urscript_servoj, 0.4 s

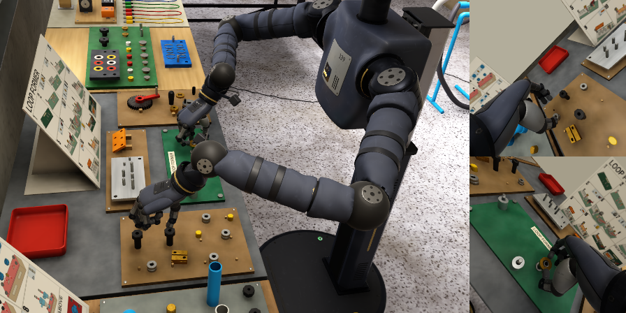R joints 64 39 -84 117 37 -70 64, 491 -65 29, -3 3 -100, 94 33 -2, 13, tips 17 27 107, 18 66 108, 6 44 68, -10 41 60, -22 40 54. L joints 61 56 -56 90 63 -63 19, 630 332 112, 0 0 -100, -98 18 0, 36, tips 15 -21 125, 24 -73 125, 6 -73 125, -10 -40 66, -21 -39 60. Torso joints 709. Base. Camera 685 1109 890, -21 -77 -60, -97 21 8
servoj([1.1237, 0.6761, -1.4638, 2.0335, 0.6482, -1.2219, 1.1114]) # right
rq_move(221) # right
set_thumb([0.017, 0.027, 0.107]) # right
set_index([0.018, 0.066, 0.108]) # right
set_middle([0.006, 0.044, 0.068]) # right
set_ring([-0.010, 0.041, 0.060]) # right
set_little([-0.022, 0.040, 0.054]) # right
servoj([1.0732, 0.9856, -0.9848, 1.5648, 1.1040, -1.1046, 0.3264]) # left
rq_move(158) # left
set_thumb([0.015, -0.021, 0.125]) # left
set_index([0.024, -0.073, 0.125]) # left
set_middle([0.006, -0.073, 0.125]) # left
set_ring([-0.010, -0.040, 0.066]) # left
set_little([-0.021, -0.039, 0.060]) # left
set_torso([0.709])
set_base([0.000, 0.000, 0.0000])

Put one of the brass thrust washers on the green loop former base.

servoj([1.1138, 0.6734, -1.4921, 2.0151, 0.6202, -1.1921, 1.1253]) # right
rq_move(230) # right
set_thumb([0.017, 0.028, 0.106]) # right
set_index([0.019, 0.062, 0.107]) # right
set_middle([0.006, 0.044, 0.067]) # right
set_ring([-0.010, 0.042, 0.060]) # right
set_little([-0.021, 0.040, 0.054]) # right
rq_move(157) # left
set_base([0.000, 0.000, 0.0002])
